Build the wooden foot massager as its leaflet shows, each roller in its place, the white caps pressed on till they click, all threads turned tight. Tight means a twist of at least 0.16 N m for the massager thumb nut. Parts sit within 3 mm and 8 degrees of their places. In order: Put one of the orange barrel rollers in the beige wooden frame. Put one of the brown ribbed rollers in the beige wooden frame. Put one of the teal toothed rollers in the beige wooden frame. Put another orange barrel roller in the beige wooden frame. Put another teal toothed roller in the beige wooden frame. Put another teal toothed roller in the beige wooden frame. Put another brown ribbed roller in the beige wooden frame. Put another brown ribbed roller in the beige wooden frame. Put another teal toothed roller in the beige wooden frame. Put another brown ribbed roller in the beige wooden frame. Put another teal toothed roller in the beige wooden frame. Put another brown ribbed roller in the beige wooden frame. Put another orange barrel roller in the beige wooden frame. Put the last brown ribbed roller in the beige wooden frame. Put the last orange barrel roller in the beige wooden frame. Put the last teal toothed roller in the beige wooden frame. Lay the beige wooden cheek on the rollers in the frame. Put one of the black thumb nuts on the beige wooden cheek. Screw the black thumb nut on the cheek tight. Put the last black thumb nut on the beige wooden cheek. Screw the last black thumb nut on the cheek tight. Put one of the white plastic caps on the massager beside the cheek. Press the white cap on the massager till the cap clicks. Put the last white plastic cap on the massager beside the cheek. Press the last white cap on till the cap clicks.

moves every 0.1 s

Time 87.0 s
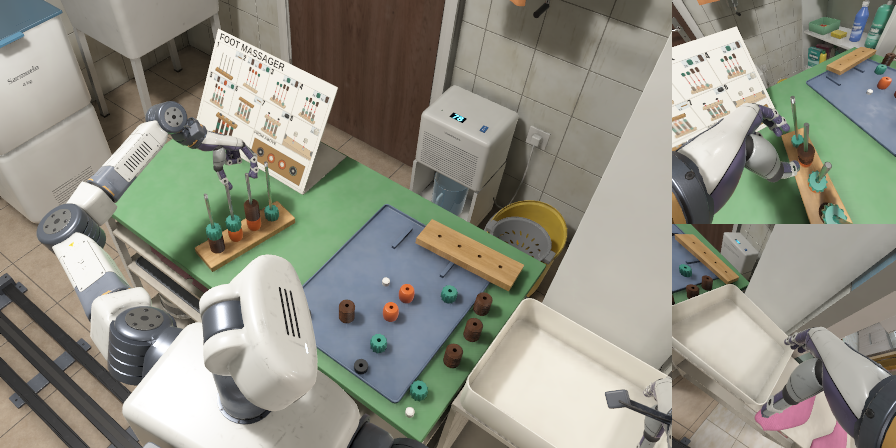C549 R623726348500600500546500589096t515488623i521606624m504606625r487607622l472604602e591733270 L444750505528589464423498436050t515486625i524421625m506421625r490459562l478461556e374724437

L502440498500503499500
L507442492499503499500i499500500r500500502l500500503
L517455481r500500501
L527471470499502500500r500501501e498490500
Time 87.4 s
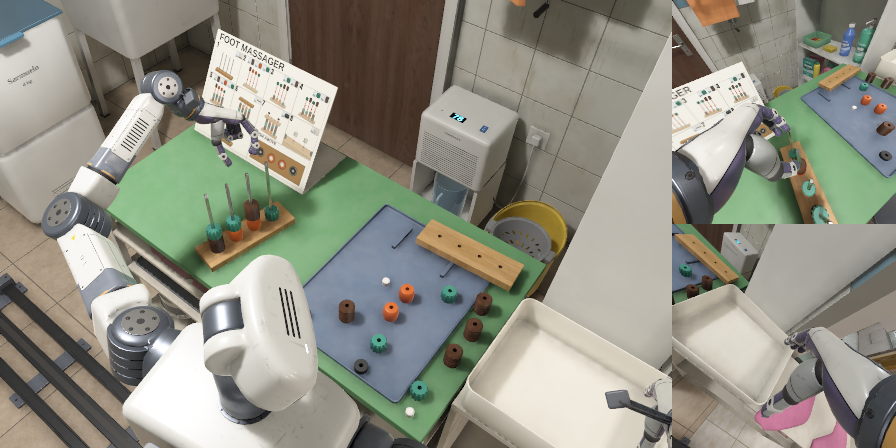C549 R623726348500600500546500589096t515488623i521606624m504606625r487607622l472604602e591733270 L448730501527589463421498438049t515485625i523421625m506421625r490459565l478461559e377719441

L535492460499503499500
L538507458499503499500r500501501l501500501
L538520458499503499500
L537525459
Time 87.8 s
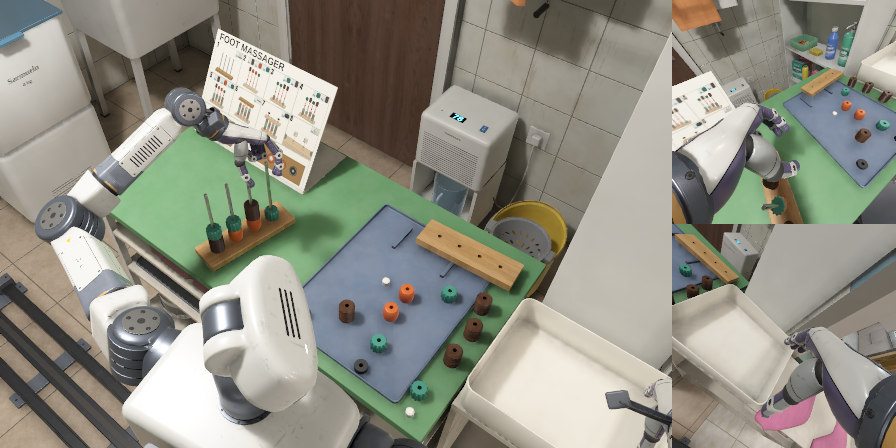C549 R623726348500600500546500589096t515488623i521606624m504606625r487607622l472604602e592733270 L463733484526588461419498441049t515485625i523421625m506421625r490460566l479461560e374720438

L535528460499502499500
L535529460499502499500
L535529461499503499500
L536529461
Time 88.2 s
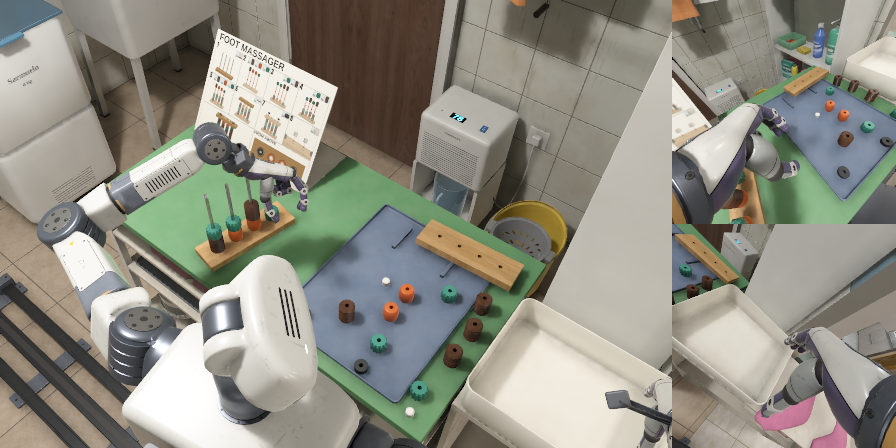C549 R623726348500600500546500589096t515488623i521606624m504606625r487607622l472604602e592733270 L477744469526588460417499444049t515485625i523421625m506421625r490460566l479461560e374724438

L536530460500502499500e509510504
L536530460500502499500e511511505
L535529460499503499500e515513507
L535529460499503499500
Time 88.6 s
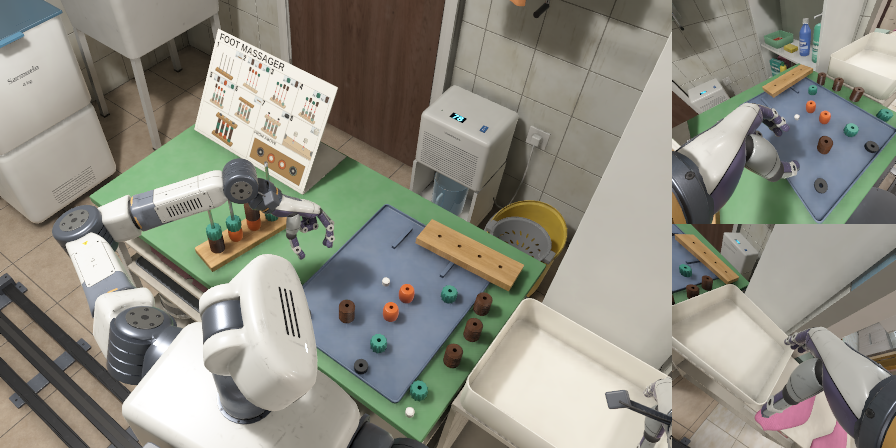C549 R623726348500600500546500589096t515488623i521606624m504606625r487607622l472604602e591733270 L491755453525587458415499447049t515485625i523421625m506421625r490460566l479461560e378728440

L535529461
L535529462500502499500
L531530465500502499500
L526532471500502499500
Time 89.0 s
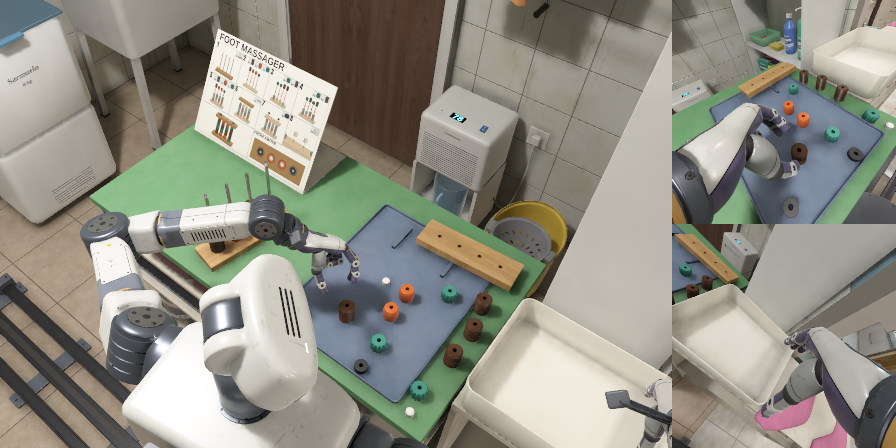C549 R623726348500600500546500589096t515488623i521606624m504606625r487607622l472604602e591733270 L504767439525587457414500449049t515485625i523421625m506421625r490460566l479461560e388736443

L515530483
L507527492
L501517498
L500507500
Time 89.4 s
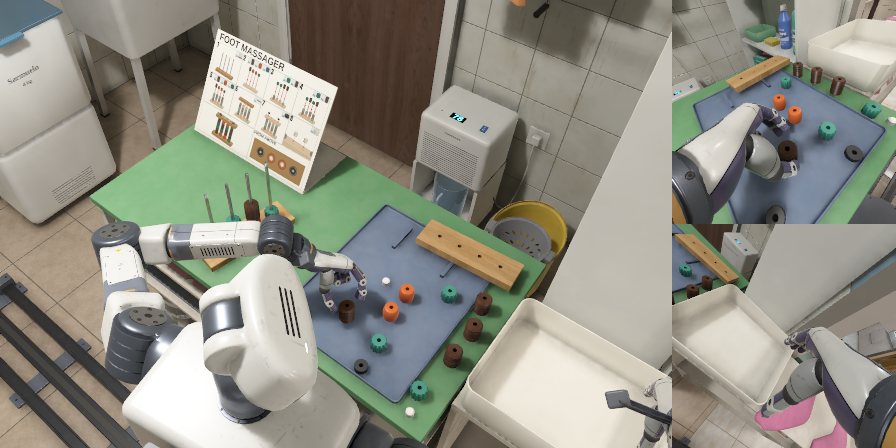C549 R623726348500600500546500589096t515488623i521606624m504606625r487607622l472604602e591733270 L507776436525587457414500450049t515485625i523421625m506421625r490460566l479461560e391742442

L500501500500500500500
hold
hold
L500507500t500495500i500505500m500505500
L500514500
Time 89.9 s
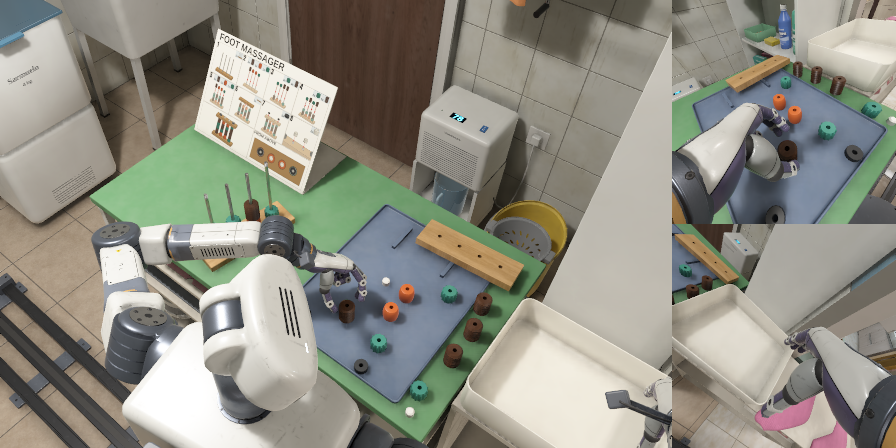C549 R623726348500600500546500589096t515488623i521606624m504606625r487607622l472604602e591733270 L507777436525587457414500450048t515485625i523422625m506422625r490460566l479461560e391743442

L499517500t500495500i500505500m500505500
L500512500t500495500i500505500m500505500
L500507499t500496500i500505500m500505500
Lt500495500i500505500m500505500
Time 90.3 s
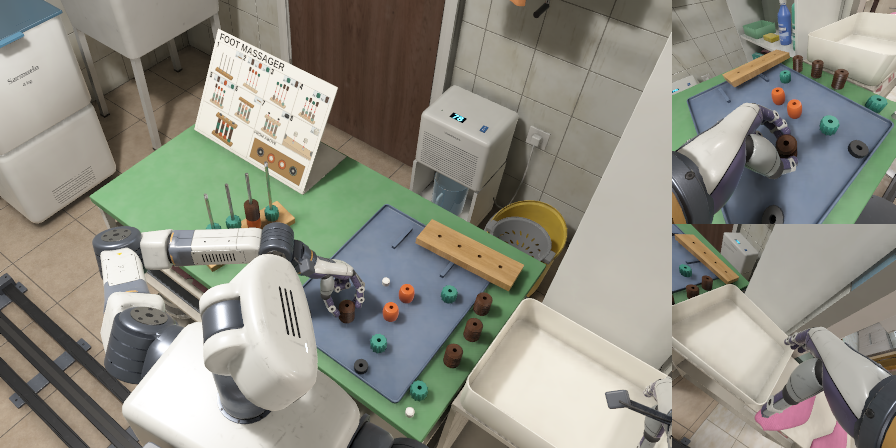C549 R623726348500600500546500589096t515488623i521606624m504606625r487607622l472604602e591733270 L507782436525587457414500450034t515478625i523429625m506429626r490460566l479461560e391745441

Lt500495500i500505500m500505500
Lt500498500i500505500m500501500
Lt500500499i500503500
Lt500493498i500502499m500504498l500500499
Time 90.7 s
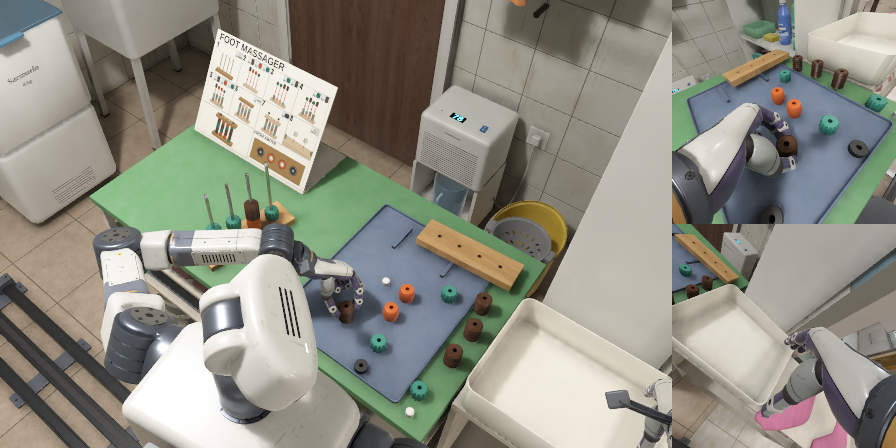C549 R623726348500600500546500589096t515488623i521606624m504606625r487607622l472604602e591733270 L507782436525587457414500450031t515478625i524433626m506430626r490460566l479461560e391745441

Lt501487497i500504499m500506498r500500497l500500497
L500498500
L500490500r500500497
L499479502i499505499m500506498r500500497l501499498e499488505
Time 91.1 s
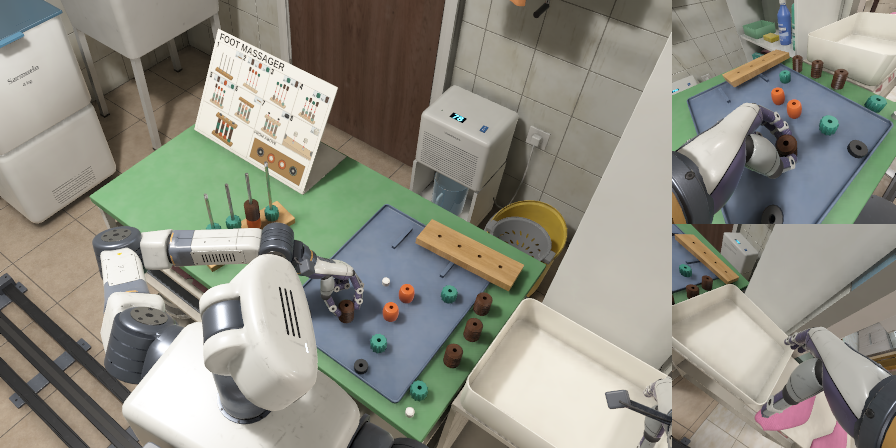C549 R623726348500600500546500589096t515488623i521606624m504606625r487607622l472604602e591733270 L507781436525587457414500450029t515475624i524432626m506431626r490460563l479461557e391744441

L496468507l501499498
L491461515r500500497l501499498
L483461526500501500500r500500497l500500498
L477465536500502500500
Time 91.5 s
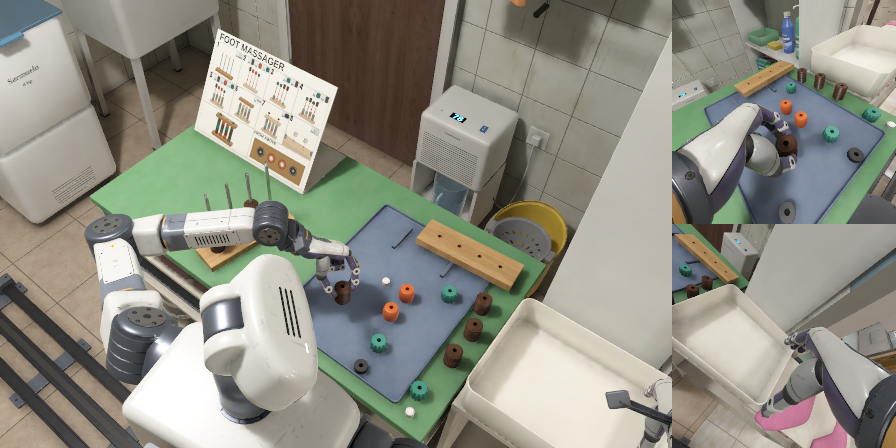C549 R623726348500600500546500589096t515488623i521606624m504606625r487607622l472604602e591733270 L504767441525587457413500450029t515476624i524433626m506431625r490460560l479459554e388737443

L473469541r500499497l500500498
L473469542499502500500
L473469542
L473469541500502500500i499505498r500499499l500499498
